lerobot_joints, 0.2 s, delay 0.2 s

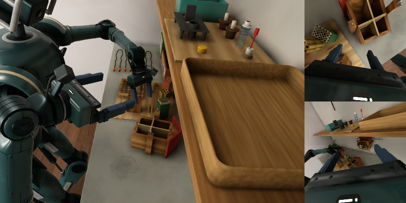R joints 23 56 49 128 -74 84 6, 341 -332 505, 78 62 -13, 61 -79 -7, 110. L joints 84 43 -87 109 -99 73 13, 471 111 163, 20 -24 -95, -80 -60 -2, 76. Torso joints 407. Base. Camera 352 -792 822, 14 79 -60, 99 -10 11
{"right_j1.pos": 22.6, "right_j2.pos": 55.7, "right_j3.pos": 48.9, "right_j4.pos": 127.9, "right_j5.pos": -74.3, "right_j6.pos": 83.9, "right_j7.pos": 6.1, "right_grip.pos": 100, "left_j1.pos": 84.0, "left_j2.pos": 43.4, "left_j3.pos": -86.7, "left_j4.pos": 109.3, "left_j5.pos": -99.3, "left_j6.pos": 73.0, "left_j7.pos": 12.9, "left_grip.pos": 69, "t1.pos": 407.4, "forward.pos": 0.0, "left.pos": 0.0, "turn_left.pos": 0.0}

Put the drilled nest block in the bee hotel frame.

{"right_j1.pos": 22.8, "right_j2.pos": 56.1, "right_j3.pos": 48.8, "right_j4.pos": 127.7, "right_j5.pos": -74.2, "right_j6.pos": 83.8, "right_j7.pos": 6.3, "right_grip.pos": 100, "left_j1.pos": 83.2, "left_j2.pos": 52.4, "left_j3.pos": -87.8, "left_j4.pos": 118.8, "left_j5.pos": -107.9, "left_j6.pos": 68.5, "left_j7.pos": 31.3, "left_grip.pos": 69, "t1.pos": 405.6, "forward.pos": -0.1, "left.pos": 0.2, "turn_left.pos": 0.0}
